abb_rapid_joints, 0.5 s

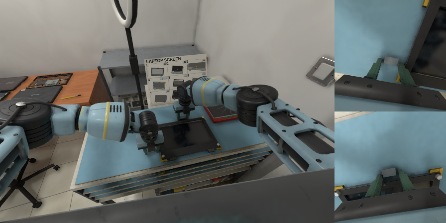R joints 91 14 -110 46 99 -68 26, 596 -175 25, 0 0 -100, 10 -99 0, 46. L joints 93 12 -112 92 -97 68 -93, 406 20 25, 0 1 -100, 8 -100 -1, 46. Torso joints 510. Base. Head -8 45. Camera 103 -11 588, 70 -10 -71, -14 -99 0
T_ROB_R: MoveAbsJ [90.5,13.6,-109.7,45.9,99.0,-68.2,26.3], vmax, fine, tool0;
T_ROB_R: g_MoveTo 45.7;
T_ROB_L: MoveAbsJ [93.4,11.9,-112.1,91.9,-97.3,67.5,-92.7], vmax, fine, tool0;
T_ROB_L: g_MoveTo 46.1;
Set_torso [510.2];
Set_base [0.0,0.0,0.0];
Set_head [-8.0,44.9];

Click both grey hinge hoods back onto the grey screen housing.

T_ROB_R: MoveAbsJ [90.5,13.5,-109.7,45.9,99.0,-68.2,26.3], vmax, fine, tool0;
T_ROB_R: g_MoveTo 25.2;
T_ROB_L: g_MoveTo 25.1;
Set_base [0.0,-0.1,0.0];
Set_head [-8.2,45.0];
